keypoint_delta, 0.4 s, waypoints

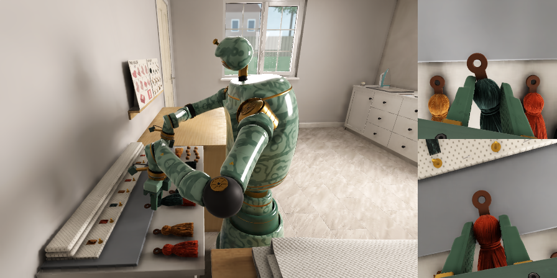R -259 502 991, -33 94 0, -1 0 100, 29. L -195 499 619, -14 99 4, 21 -1 98, 29. Base. Camera 1350, 0 37 93, 100 1 0

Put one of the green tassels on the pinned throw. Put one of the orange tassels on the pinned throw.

R446500584497500512499500492 L407505535486501464506499516 B500500500
